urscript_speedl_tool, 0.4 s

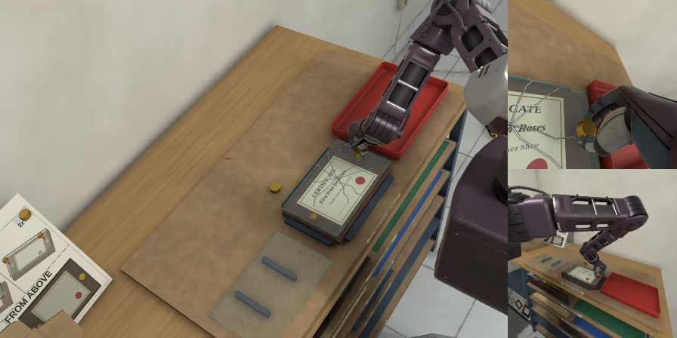R 109 1014 853, 1 100 0, -26 1 96, 20, tips 11 22 104, 20 55 105, 5 56 105, -9 36 47, -18 35 43. Base. Camera 1089, -12 77 63, 99 15 0

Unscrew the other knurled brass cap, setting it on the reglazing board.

speedl(in_tool([-0.001, -0.001, -0.013, -0.03, 0.00, -0.85]), a=5)
rq_move(237)
set_thumb([0.001, 0.015, -0.004])
set_index([0.000, -0.008, -0.001])
set_middle([0.000, -0.006, -0.002])
set_ring([0.000, -0.002, 0.007])
set_little([0.002, -0.001, 0.003])
set_base([0.000, 0.000, 0.000])
